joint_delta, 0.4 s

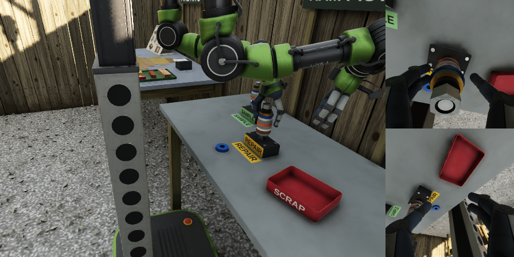R joints 24 2 102 42 -108 123, 415 -293 237, -31 16 -94, -61 -79 7, 69, tips 0 -44 146, 12 42 147, -12 42 147. L joints -37 -2 91 28 -59 133, 396 -67 136, 0 0 -100, 26 -97 0, 75, tips 0 48 146, 12 -44 147, -12 -43 146. Torso joints 835. Base. Camera -107 -807 520, 25 86 -45, 96 -27 2

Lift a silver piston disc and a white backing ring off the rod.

R500500500500500500501t500500500i500500500m500500500 L501507440518548468495t500497500i500500500m500499500 B500500500
